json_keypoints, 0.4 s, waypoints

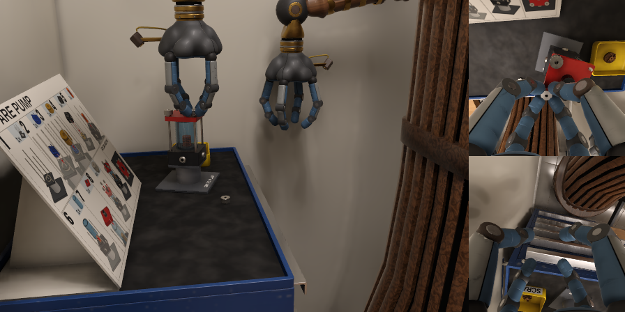R 200 -330 104, 0 0 -100, 54 84 0, 62, tips 0 -40 179, 41 0 179, -1 41 178, -40 0 179. L 462 -143 189, 0 0 -100, 66 -75 0, 15, tips 0 17 179, 18 0 178, 0 -18 179, -17 0 178. Base. Camera 490 804 382, -11 -94 -31, -99 13 -2
{"right": {"points": [200.1, -330.1, 223.6, 178.1, -364.4, 103.6, 222.2, -295.6, 103.7], "thumb": [0.0, -40.5, 178.8], "index": [40.7, -0.2, 179.4], "middle": [-0.5, 40.9, 178.4], "ring": [-40.2, 0.0, 179.2]}, "left": {"points": [461.4, -143.5, 309.0, 473.4, -156.7, 189.1, 450.1, -130.3, 189.0], "thumb": [0.0, 16.6, 178.5], "index": [17.7, -0.3, 178.4], "middle": [0.1, -18.3, 179.2], "ring": [-17.4, 0.1, 178.5]}, "base": [0.0, 0.0, 0.000]}

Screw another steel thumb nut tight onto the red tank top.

{"right": {"points": [200.3, -329.0, 223.8, 178.3, -363.5, 103.8, 222.5, -294.6, 103.8], "thumb": [0.0, -40.6, 178.8], "index": [40.8, -0.2, 179.4], "middle": [-0.5, 41.0, 178.4], "ring": [-40.3, 0.0, 179.1]}, "left": {"points": [461.8, -143.3, 316.7, 484.7, -146.8, 196.7, 439.0, -139.3, 196.7], "thumb": [0.0, 23.1, 177.9], "index": [23.2, -0.2, 177.8], "middle": [0.3, -24.1, 178.4], "ring": [-23.1, -0.2, 177.7]}, "base": [0.0, -0.5, 0.000]}
